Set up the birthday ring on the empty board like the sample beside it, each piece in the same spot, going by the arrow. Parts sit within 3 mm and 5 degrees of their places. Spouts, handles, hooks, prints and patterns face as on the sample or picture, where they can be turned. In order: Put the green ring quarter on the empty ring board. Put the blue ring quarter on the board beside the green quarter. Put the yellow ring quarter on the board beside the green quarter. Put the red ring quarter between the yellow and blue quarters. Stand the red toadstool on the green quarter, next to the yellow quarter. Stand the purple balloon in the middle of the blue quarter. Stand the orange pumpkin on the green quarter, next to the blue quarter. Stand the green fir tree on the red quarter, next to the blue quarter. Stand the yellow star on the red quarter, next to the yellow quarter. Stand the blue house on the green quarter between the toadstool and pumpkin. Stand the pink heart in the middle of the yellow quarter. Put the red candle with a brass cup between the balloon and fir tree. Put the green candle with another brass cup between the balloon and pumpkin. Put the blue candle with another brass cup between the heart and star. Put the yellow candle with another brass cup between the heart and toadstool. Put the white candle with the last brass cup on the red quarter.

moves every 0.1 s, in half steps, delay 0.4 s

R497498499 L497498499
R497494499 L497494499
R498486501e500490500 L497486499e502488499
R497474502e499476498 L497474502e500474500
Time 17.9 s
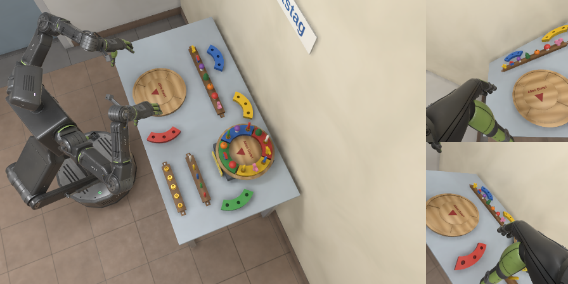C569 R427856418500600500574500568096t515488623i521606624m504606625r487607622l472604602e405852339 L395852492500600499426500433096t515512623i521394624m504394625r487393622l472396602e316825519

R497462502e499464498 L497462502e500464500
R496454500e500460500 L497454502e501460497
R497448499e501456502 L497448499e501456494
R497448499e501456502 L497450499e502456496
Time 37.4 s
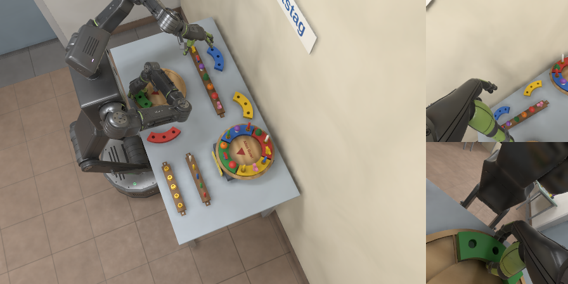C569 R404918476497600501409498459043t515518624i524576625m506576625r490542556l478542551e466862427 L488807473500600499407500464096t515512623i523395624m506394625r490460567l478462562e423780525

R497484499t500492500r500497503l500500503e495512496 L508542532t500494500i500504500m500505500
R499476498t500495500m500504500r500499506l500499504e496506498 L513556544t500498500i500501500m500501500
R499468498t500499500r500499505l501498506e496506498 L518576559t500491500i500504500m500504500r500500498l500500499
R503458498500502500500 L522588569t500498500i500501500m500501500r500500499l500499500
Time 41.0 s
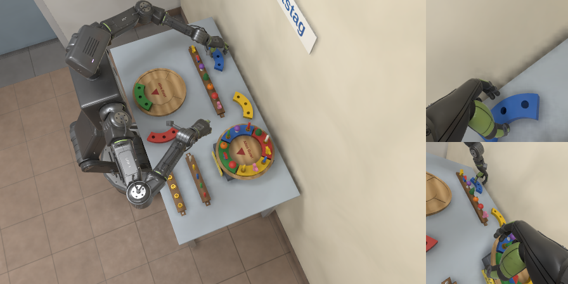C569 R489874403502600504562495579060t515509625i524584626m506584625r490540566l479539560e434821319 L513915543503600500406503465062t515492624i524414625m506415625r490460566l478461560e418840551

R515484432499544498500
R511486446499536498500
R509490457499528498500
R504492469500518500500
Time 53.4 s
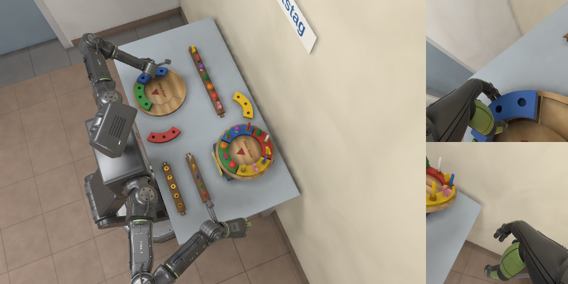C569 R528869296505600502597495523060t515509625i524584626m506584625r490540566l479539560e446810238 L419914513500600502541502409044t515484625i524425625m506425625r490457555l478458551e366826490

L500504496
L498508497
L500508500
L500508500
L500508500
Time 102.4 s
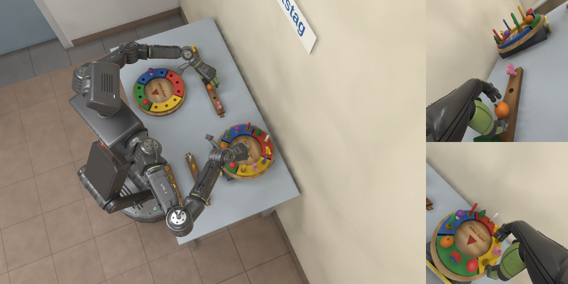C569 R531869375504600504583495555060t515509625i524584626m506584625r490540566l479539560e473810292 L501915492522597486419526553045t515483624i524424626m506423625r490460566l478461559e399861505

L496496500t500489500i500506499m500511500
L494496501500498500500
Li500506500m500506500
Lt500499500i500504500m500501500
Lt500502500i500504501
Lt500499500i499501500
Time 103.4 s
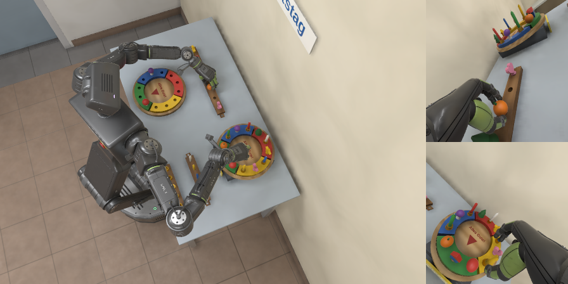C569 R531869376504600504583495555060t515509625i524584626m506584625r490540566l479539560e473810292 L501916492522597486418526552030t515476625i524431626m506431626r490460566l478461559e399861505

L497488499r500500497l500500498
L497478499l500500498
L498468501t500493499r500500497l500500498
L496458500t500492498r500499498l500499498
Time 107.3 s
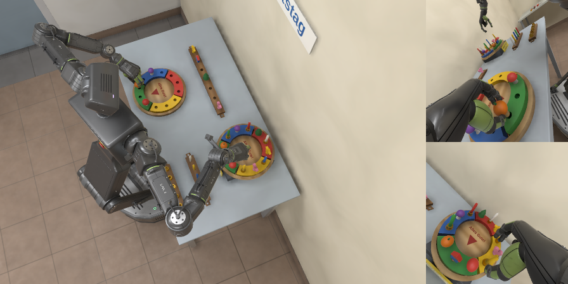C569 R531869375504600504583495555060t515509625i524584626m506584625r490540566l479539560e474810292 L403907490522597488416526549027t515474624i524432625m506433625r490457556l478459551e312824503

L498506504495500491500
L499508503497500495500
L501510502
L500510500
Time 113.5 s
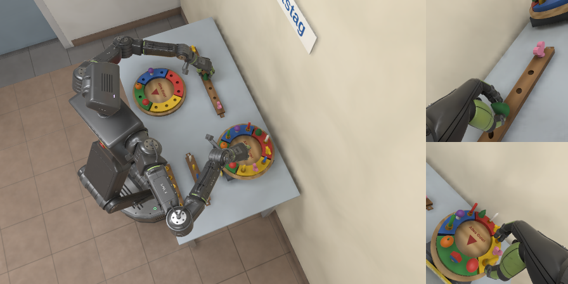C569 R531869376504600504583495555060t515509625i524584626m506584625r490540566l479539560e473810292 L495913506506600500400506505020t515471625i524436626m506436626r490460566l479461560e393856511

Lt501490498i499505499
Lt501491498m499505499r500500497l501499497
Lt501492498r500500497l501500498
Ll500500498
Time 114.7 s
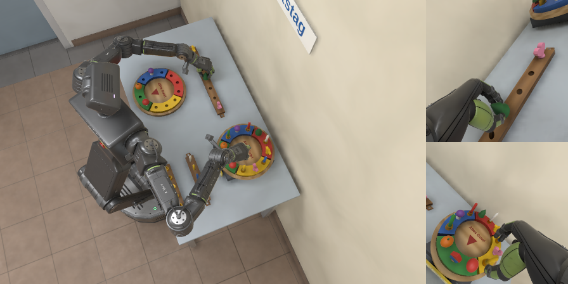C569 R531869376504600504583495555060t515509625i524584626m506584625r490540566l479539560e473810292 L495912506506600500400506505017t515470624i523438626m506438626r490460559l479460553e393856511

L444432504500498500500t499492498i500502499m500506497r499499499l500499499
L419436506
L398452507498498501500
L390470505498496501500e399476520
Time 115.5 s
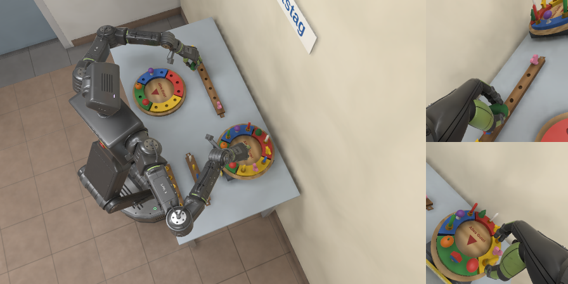C569 R531869376504600504583495555060t515509625i524584626m506584625r490540566l479539560e473810292 L476890508507600500400507503016t515470624i523441625m506437626r490458556l478458551e376847519

L437542501
L465544500
L482542502498500501500
L494532501
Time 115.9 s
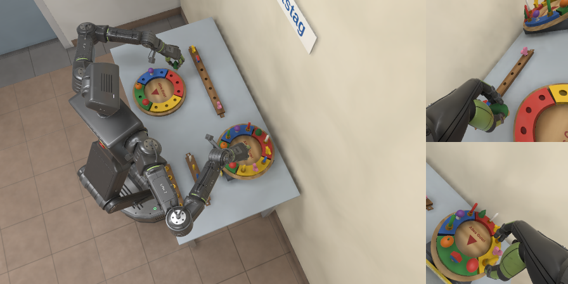C569 R531869376504600504583495555060t515509625i524584626m506584625r490540566l479539560e473810292 L453891509506600501400506501016t515470624i524441625m506437626r490457556l478458551e353843520

L498526501
L499518498
L497508499
hold
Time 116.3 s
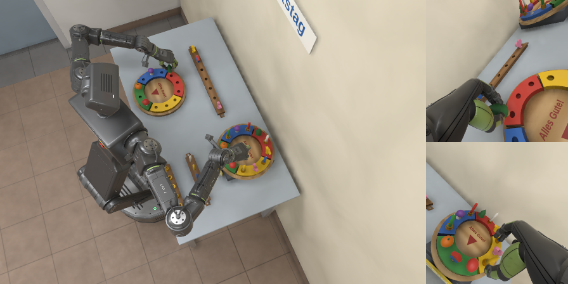C569 R531869376504600504583495555060t515509625i524584626m506584625r490540566l479539560e474810292 L446900509506600500400506501015t514470624i523442624m506437626r490457556l478458551e344844518

hold
hold
L501500497506500501500
L502502492513500502500
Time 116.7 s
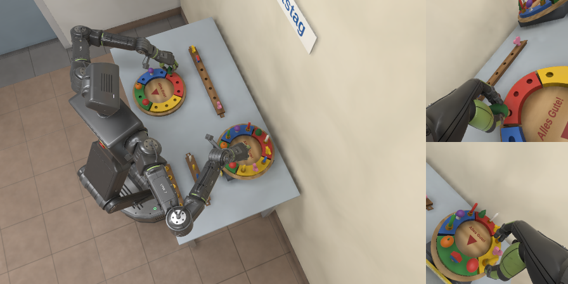C569 R531869376504600504583495555060t515509625i524584626m506584625r490540566l479539560e474810292 L446904509506600500400506501015t514470624i523442624m506437626r490457556l478458551e344846517

L503502489513500502500
L501506494
L499508498
L497510499
L498510501
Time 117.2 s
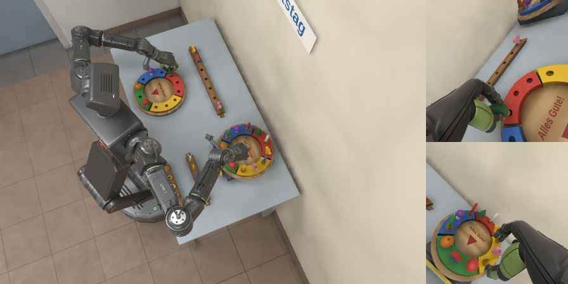C569 R531869376504600504583495555060t515509625i524584626m506584625r490540566l479539560e474810292 L446904509505600505400505501015t514470624i523442624m506437626r490457556l478458551e345846517

L500510500
L499508498
L497508499
L498508501
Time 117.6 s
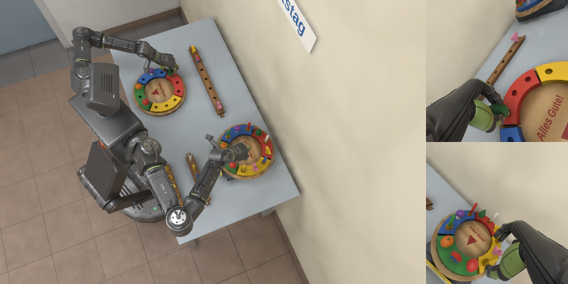C569 R531869376504600504583495555060t515509625i524584626m506584625r490540566l479539560e474810292 L447906508505600507400505501015t514470624i523442624m506437626r490457556l478458551e346848517

L498508501
L497506499
hold
L498498501
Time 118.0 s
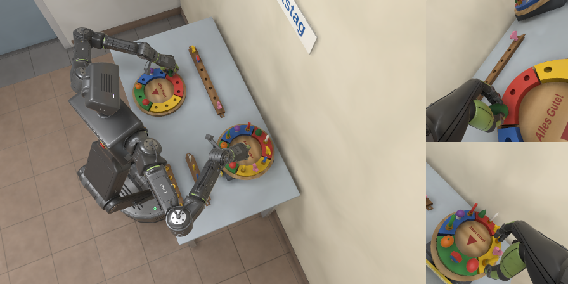C569 R531869376504600504583495555060t515509625i524584626m506584625r490540566l479539560e473810292 L447909508505600507400505501015t514470624i523442624m506437626r490457556l478458551e346849517

hold
hold
hold
hold
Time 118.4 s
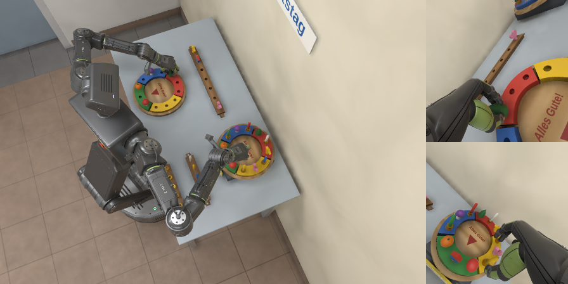C569 R531869375504600504583495555060t515509625i524584626m506584625r490540566l479539560e474810292 L447910508505600508400505501015t514470624i523442624m506437625r490457556l478458551e346849517

hold
Lt499494499
L497496499t499497499i500501500m500503499
L497494499t500501500i500499500m500499500
L498492501t500502500i500497500m500497500
L500486500t500504500i500495500m500495500
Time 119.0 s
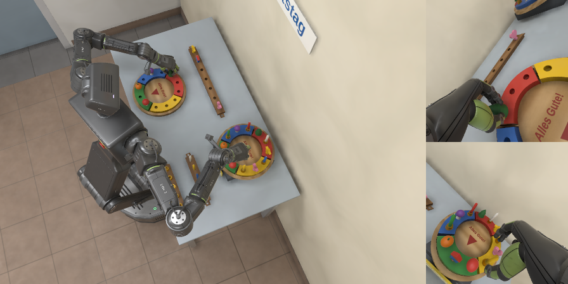C569 R531869376504600504583495555060t515509625i524584626m506584625r490540566l479539560e474810292 L447910508505600507400505501015t514470624i523442624m506437626r490457556l478458551e346849517

L499480498t501511500i500487501m500489500r500501502l500501501
L497470499i500488501r500500504l501502505
L497462499t501506500i500490501m500494500r500501504l500502503
L498448501r500503504l501502506
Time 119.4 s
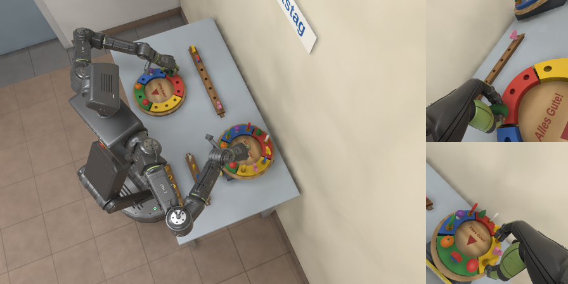C569 R531869376504600504583495555060t515509625i524584626m506584625r490540566l479539560e474810292 L447909508505600507400505501018t514472624i523441624m506436626r490457556l478458551e346849517

L502434503500498500500r500502504
L513424520500494500500r500502504l501501504
L525424541499490498500r500500502
L542444564497484499500r500500502
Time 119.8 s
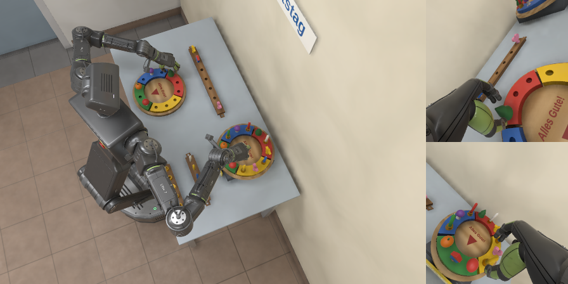C569 R531869376504600504583495555060t515509625i524584626m506584625r490540566l479539560e474810292 L447903508505600507400505501040t515481624i523428625m506425626r490458560l478460554e346847517

L554470580494480499500l500500501
L558490586496478498500r500500502
L557502589496476498500e563502506
L557514589496476498500
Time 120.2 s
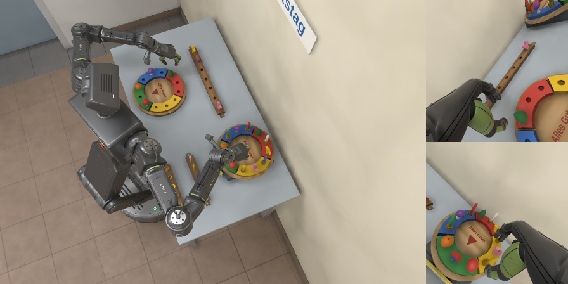C569 R531869375504600504583495555060t515509625i524584626m506584625r490540566l479539560e474810292 L450888513505600508400506497040t515481624i523426625m506425626r490460564l479461559e348842519

L556524587498478497500
L552540581501480497500
L547554572501482497500
L532568551501486497500
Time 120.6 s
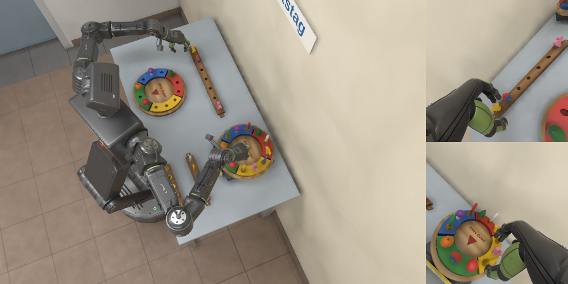C569 R531869376504600504583495555060t515509625i524584626m506584625r490540566l479539560e474810292 L463884530505600504402506481040t515481624i523426625m506425626r490460566l479461560e360843521

L517574527501492497500
L505568511502496499500
L498556504
L496542500
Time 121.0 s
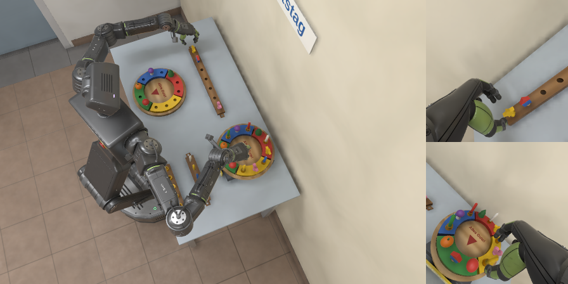C569 R531869376504600504583495555060t515509625i524584626m506584625r490540566l479539560e473810292 L475893548506600502406506466040t515481624i523426625m506425626r490460566l479461560e376846519

L497532499
L497524499
L500516500
L498508501
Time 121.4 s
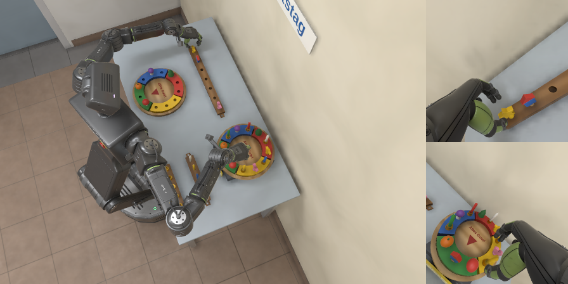C569 R531869376504600504583495555060t515509625i524584626m506584625r490540566l479539560e473810292 L477907552506600502408506462040t515481624i523426625m506425626r490460566l479461560e381852516

hold
hold
hold
L496498498t500495500i500505500m501506499
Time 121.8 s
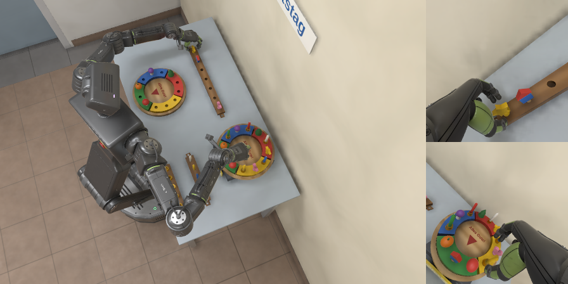C569 R531869376504600504583495555060t515509625i524584626m506584625r490540566l479539560e473810292 L477913552506600503408507462040t515481624i523426625m506425626r490460566l479461560e382855515

L496498498497502499500
Li500505500
L498498501500500500500t500496500i500505500m500505500
Li500505500
L497498499t500497500i500505500m500504500
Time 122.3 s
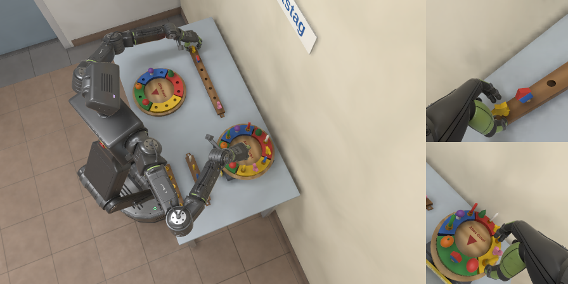C569 R531869376504600504583495555060t515509625i524584626m506584625r490540566l479539560e473810292 L477913552506600503408507462039t515480624i523427625m506426626r490460566l479461560e382855515

Lt500496500i500505500m500505500
Li500505500
Lt500496500i500505500m500504500
Lt500496500i500505500m500505500
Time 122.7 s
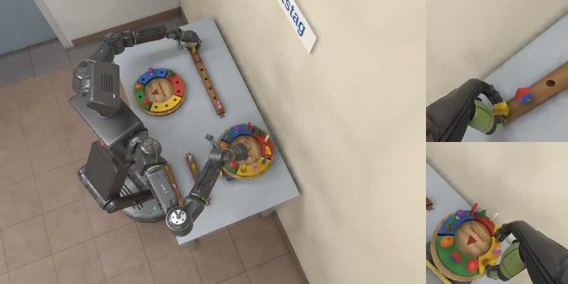C569 R531869376504600504583495555060t515509625i524584626m506584625r490540566l479539560e473810292 L477914552506600502407506463026t515475624i523434625m507433625r490460566l479461560e382855515

Lt500496500i500505500
Lt500496500i500506500m500505500
Lt500496500i500506500m500505500
L497496499t500501500i500501499m500505500
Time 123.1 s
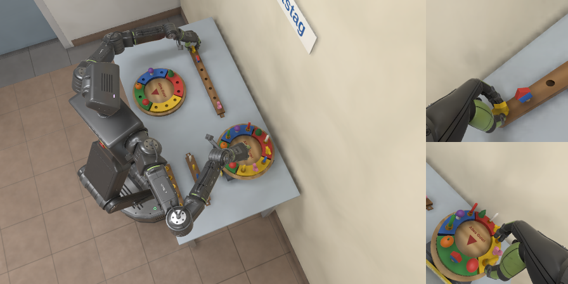C569 R531869376504600504583495555060t515509625i524584626m506584625r490540566l479539560e473810292 L477914551506600502407506463017t515471624i524440625m507438625r490460566l479461560e382855515

L497490499t500495499i499503499m499501499r500500499e498490504
L497480499t501488496i499505497m499503497r500500497l501499498
L498468501t501482494i499507497m499503497
L497460499t501484495m500505497r500500497l501500497
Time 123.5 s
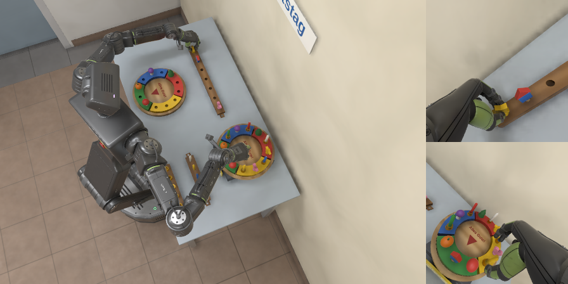C569 R531869376504600504583495555060t515509625i524584626m506584625r490540566l479539560e473810292 L477914551506600502407506463009t515468625i524445626m507443626r490460566l479461560e382855515

L495448489i498508497m500506497r500500497l501500497
L491440475t502486496m500507497r500500497
L484436451r500500497l500500498
L477442425500498500500r500500497l500500498
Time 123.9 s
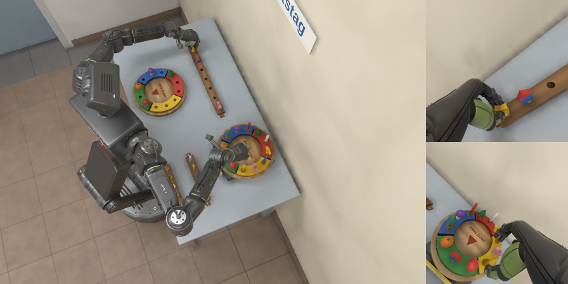C569 R531869376504600504583495555060t515509625i524584626m506584625r490540566l479539560e473810292 L477910552506600502407506463008t515467624i524445625m506443625r490460564l479461558e381853516

L472454409
L471468403498498501500r500499498l500499498e464490506
L470480399
L471484396498498501500
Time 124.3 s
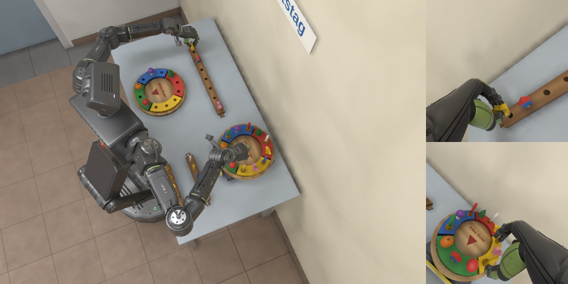C569 R531869376504600504583495555060t515509625i524584626m506584625r490540566l479539560e473810292 L476898546506600502407507463007t515467624i524445625m507443625r490460561l479461555e376849518

L471490396r500499498l500499498
L471496396500498500500
L469504397
L470510399498498501500r499498499l500499499
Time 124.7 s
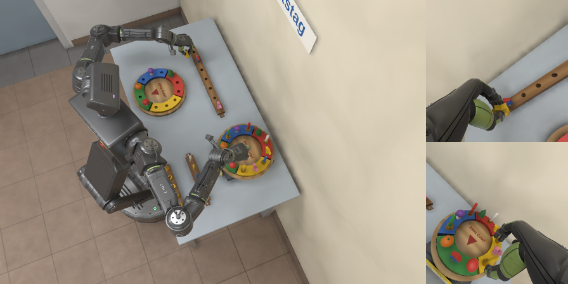C569 R531869375504600504583495555060t515509625i524584626m506584625r490540566l479539560e473810292 L470890525506600503408507461007t515467624i524445625m507443625r490460558l479460553e367847520

L474520408e514522492
L477530425e513524490
L483538449e507528489
L490540469e503526489
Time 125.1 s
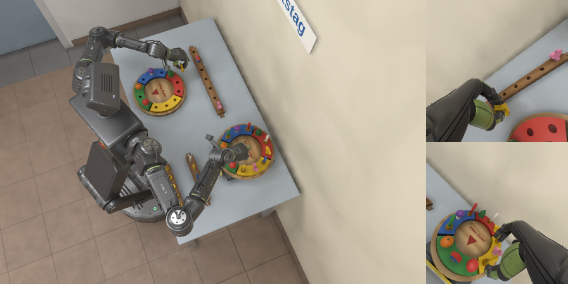C569 R531869376504600504583495555060t515509625i524584626m506584625r490540566l479539560e473810292 L463890503507600503409507460007t515467624i524445625m507443625r490459556l478459551e366850519

L493536485e499520491
L497530495e499514494
L497524499
L497516499
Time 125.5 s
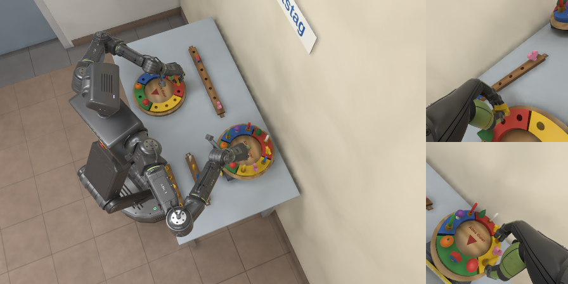C569 R531869375504600504583495555060t515509625i524584626m506584625r490540566l479539560e474810292 L459896486506600503409507459007t515467624i524445625m507443625r490457556l478458551e368856517

hold
L498502501
hold
hold
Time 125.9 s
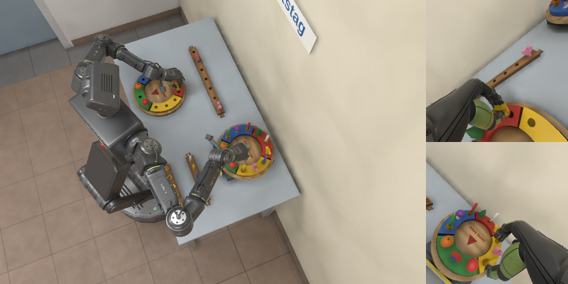C569 R531869376504600504583495555060t515509625i524584626m506584625r490540566l479539560e474810292 L458903484506600502409506459007t515467624i524445625m507443625r490457556l478458551e368859515

L497498499500498500500
L500500500498492504500t503486495
L503504501495488508500
L502508503497490507500
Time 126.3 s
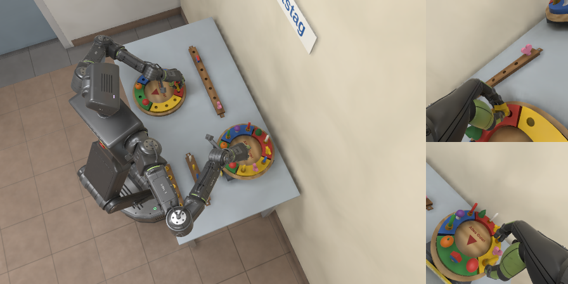C569 R531869375504600504583495555060t515509625i524584626m506584625r490540566l479539560e473810292 L458905484506600502409506459007t515467624i524445625m507443625r490457556l478458551e367860515

L499510503
L497510499
L497508499
L498508501
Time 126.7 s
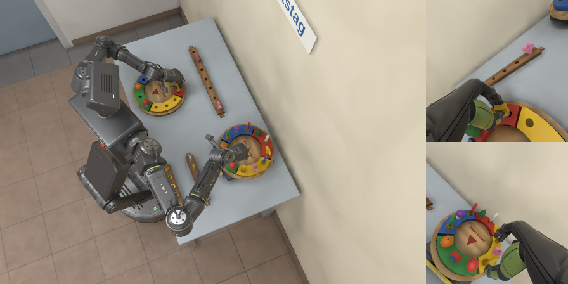C569 R531869375504600504583495555060t515509625i524584626m506584625r490540566l479539560e473810292 L458905484503600501411503455007t516467624i524445625m507444625r490457556l478458551e370861514

L498510501
L497510499
L496510500
hold
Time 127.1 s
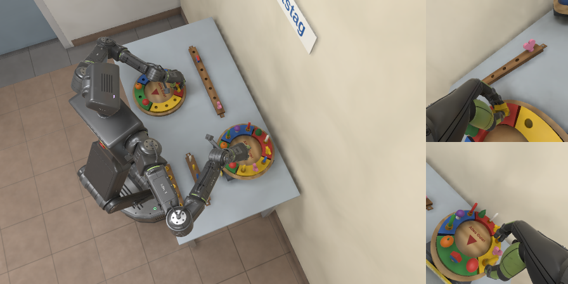C569 R531869375504600504583495555060t515509625i524584626m506584625r490540566l479539560e474810292 L459908484501600501412502453007t516467624i524445625m507444625r490457556l478458551e370862514

hold
hold
Lt502488497i498507498m499505498
L498496501t501496499i499503499m500502499
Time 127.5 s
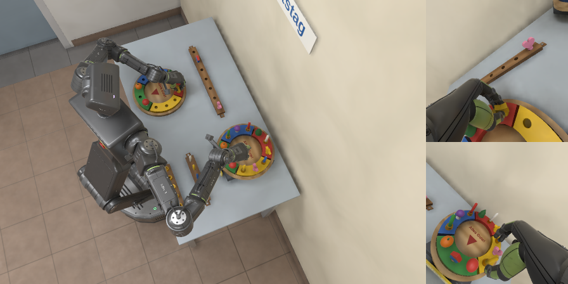C569 R531869375504600504583495555060t515509625i524584626m506584625r490540566l479539560e474810292 L459910484501600501412501453007t516467624i524445625m507444625r490457556l478458551e370863513

L497494499t500501500i500499500m500499500
L497492499t500503500i500497500m500497500
L498486501t500504500i500495500m500495500
L498478501t500508500i500488499m500490500r500501502l500501501
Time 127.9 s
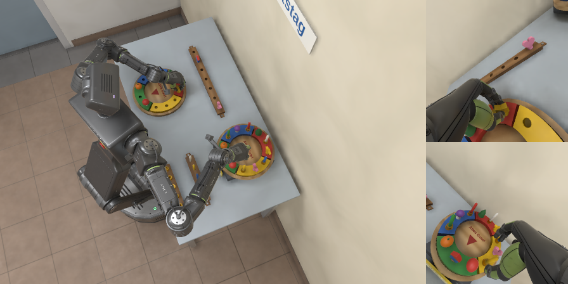C569 R531869375504600504583495555060t515509625i524584626m506584625r490540566l479539560e474810292 L459910484501600501412502453008t516467624i524445626m506444625r490457556l478458551e370863513

L497468499t500505500r500502506l501502505
L497460499t499502500i500493500r500501505l500502504
L499446503r500501503l501502506e510472513
L503434512r500502503
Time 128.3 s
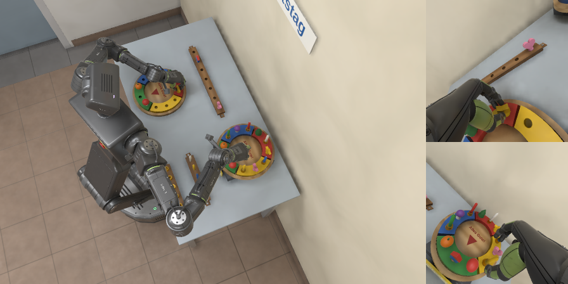C569 R531869376504600504583495555060t515509625i524584626m506584625r490540566l479539560e474810292 L459908484501600501412502453015t516471624i524441626m506440625r490457556l478458551e370862513

L513430537502502499500r500502504l501501504
L526436561502504499500
L534454582501506497500
L540474595501506497500r500499501
